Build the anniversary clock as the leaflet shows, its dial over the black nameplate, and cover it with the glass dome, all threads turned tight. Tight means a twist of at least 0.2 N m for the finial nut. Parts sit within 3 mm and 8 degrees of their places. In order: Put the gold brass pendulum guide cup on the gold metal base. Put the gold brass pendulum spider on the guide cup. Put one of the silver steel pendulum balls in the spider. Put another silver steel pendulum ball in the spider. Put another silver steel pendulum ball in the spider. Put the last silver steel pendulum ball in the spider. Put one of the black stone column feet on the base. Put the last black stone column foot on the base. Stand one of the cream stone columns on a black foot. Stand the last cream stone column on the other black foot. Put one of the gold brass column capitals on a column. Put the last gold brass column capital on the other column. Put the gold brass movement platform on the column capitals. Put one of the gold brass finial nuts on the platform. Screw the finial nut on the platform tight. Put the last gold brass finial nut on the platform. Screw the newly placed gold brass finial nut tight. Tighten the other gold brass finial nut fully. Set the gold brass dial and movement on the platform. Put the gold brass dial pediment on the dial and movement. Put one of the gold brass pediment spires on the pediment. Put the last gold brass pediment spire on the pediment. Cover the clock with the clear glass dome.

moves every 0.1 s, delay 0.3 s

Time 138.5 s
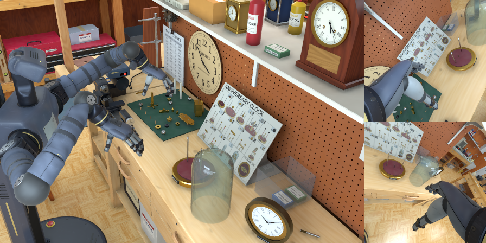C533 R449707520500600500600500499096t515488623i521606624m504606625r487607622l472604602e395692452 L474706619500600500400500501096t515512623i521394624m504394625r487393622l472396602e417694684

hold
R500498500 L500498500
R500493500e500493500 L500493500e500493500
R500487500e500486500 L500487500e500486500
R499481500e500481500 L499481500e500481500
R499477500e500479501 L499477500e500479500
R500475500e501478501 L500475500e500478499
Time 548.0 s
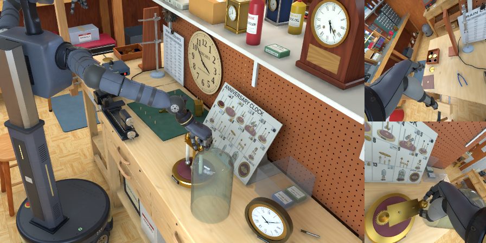C533 R520738564500600500599500488016t515525625i515569625m507543573r490540566l478540559e421664573 L355668798500600500452500412096t515512623i521394624m504394625r487393622l472396602e270656778

R500500500499460500500e529540516
R500501500500465500500
R500500501500481500500
hold
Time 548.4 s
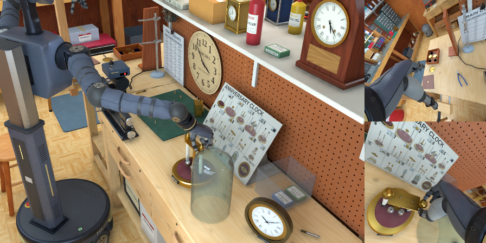C533 R520738564500600500588500547016t515525625i515569625m507543574r490540566l478539559e425687574 L355668798500600500452500412096t515512623i521394624m504394625r487393622l472396602e270656778

hold
Rt500506500i500496500
hold
Ri500496500
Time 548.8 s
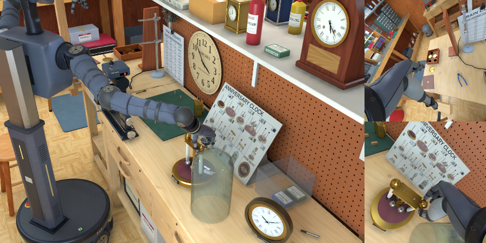C533 R520738564501600500579499562016t515525625i515569625m507543574r490540566l478539559e431688577 L355668798500600500452500412096t515512623i521394624m504394625r487393622l472396602e270656778

Rt501500500i500496500
Rt501504499
Rt501510497i501493498m500500498r500501498l501500498
Rt501514496i502488496m500500497r500500497
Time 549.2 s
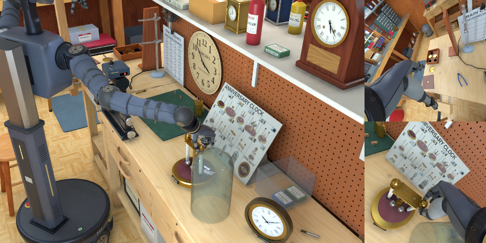C533 R520738564500600500579500561011t515528625i515565626m507543574r490540566l478539559e431688577 L355668798500600500452500412096t515512623i521394624m504394625r487393622l472396602e270656778

Rm500500497l501501497
R500500500500506500500t501514496i502488496m500500497r500500497
R500500500500522500500i502488497m500500497r500500497l501500498
R500499500500536500500m500500497r500500497l500500498e467477480
R500499500500538499500e474458485 Le501500500
R500500500501536499500m500500497r500500497l500500498
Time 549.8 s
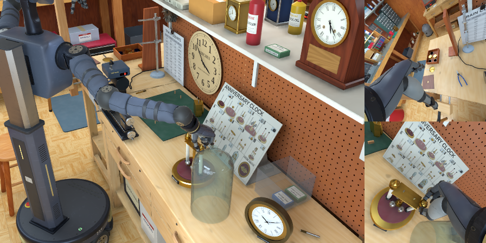C533 R520738564500600500584500554009t515530624i515564625m507544570r490540562l479540556e429688577 L355668798500600500452500412096t515512623i521394624m504394625r487393622l472396602e270656778

R500500500501535500500
R500500500500534500500m500500497r500501497l500501498
R501500500500532500500
R500500500501532499500m500501497l500501498e522459523
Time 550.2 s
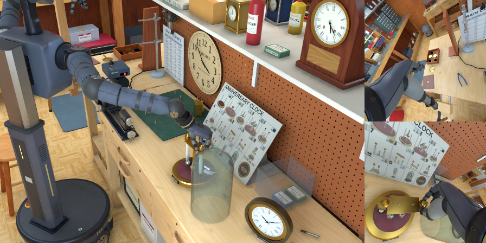C533 R520738564500600500600500502009t514530624i516564625m507544567r490540559l479540554e419674571 L354668798500600500452500412096t515512623i521394624m504394625r487393622l472396602e270656778

R500500499501533499500r499501499
R501500499500535500500
R500500499500537500500
R500500499500542500500t503513496r500502499
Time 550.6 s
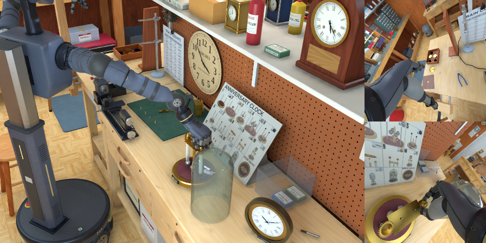C533 R520738564501600500586500449009t514530624i516564625m507545563r490541557l478541551e428652580 L355668798500600500452500412096t515512623i521394624m504394625r487393622l472396602e270656778

R501500499500548500500
R500499499500551500500
R500499499501550500500
R500500499501548500500
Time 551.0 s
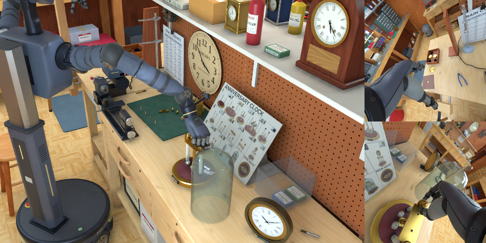C533 R520738564500600500548500412010t515530624i516564625m507545563r490542556l478541551e436649587 L355668798500600500452500412096t515512623i521394624m504394625r487393622l472396602e270656778

R500499499500546500500
R499499499500531501500
R499500499501512500500
hold
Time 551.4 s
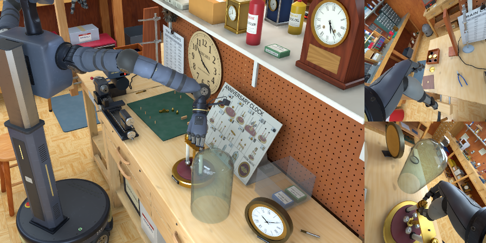C533 R520738564501600500476500403010t514529624i516563625m507545563r490543556l478541551e449659596 L355668798500600500452500412096t515512623i521394624m504394625r487393622l472396602e270656778

hold
Rt502509498i501494498
Rt500502500i500499500
Rt499499500i500502500
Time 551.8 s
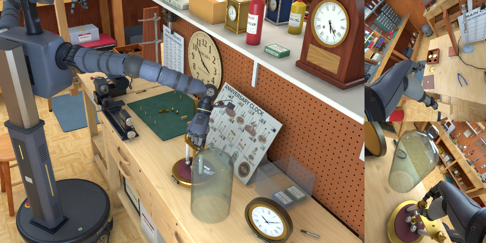C533 R520738564501600500458500409010t515529624i516563625m507545563r490543556l478541551e454666600 L355668798500600500452500412096t515512623i521394624m504394625r487393622l472396602e270656778

Rt500498500i500503500
Rt500498500i500504500
Ri500503500
Rt500500499
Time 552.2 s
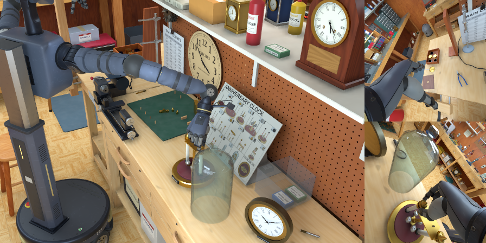C533 R520738564501600500458500409013t514526625i516564625m507545563r490543556l478541551e454666600 L355668798500600500452500412096t515512623i521394624m504394625r487393622l472396602e270656778

Rt500500499
R500500500500493500500
R501500500500474500500
R500499500500459500500m500499504r500499502l500499502
R498498500500453500500m500499507r500498506l500498505
